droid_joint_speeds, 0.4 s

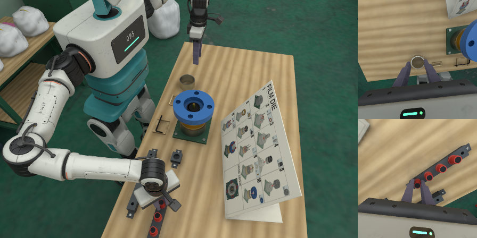R joints 95 66 -107 92 -88 78 -122, 466 -408 36, 0 1 -100, -54 -84 0, 22. L joints 117 54 -100 127 -70 90 -97, 339 200 188, 0 0 -100, 19 -98 0, 46. Torso joints 386. Base. Camera 641 -592 824, -28 54 -79, 90 43 -3

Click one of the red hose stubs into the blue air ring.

[0.28, 0.00, -0.01, 0.08, 0.10, 0.24, 0.04, 1.00, 0.00, 0.00, 0.00, 0.00, 0.00, 0.00, 0.00, 0.64, 0.000, 0.000, 0.000, 0.000]
